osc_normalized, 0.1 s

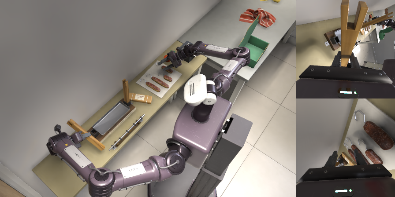R 464 -446 897, 61 58 -54, -52 -22 -82, 53. L 540 252 979, -10 -74 -67, -56 -51 65, 27. Base. Camera -26 623 2230, 27 -49 -83, -86 -51 2

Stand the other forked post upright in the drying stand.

[-0.003, -0.009, -0.002, 0.004, 0.009, -0.016, 0.03, 0.003, -0.006, 0.003, 0.000, -0.007, -0.007, 1.00, 0.000, 0.000, 0.000]
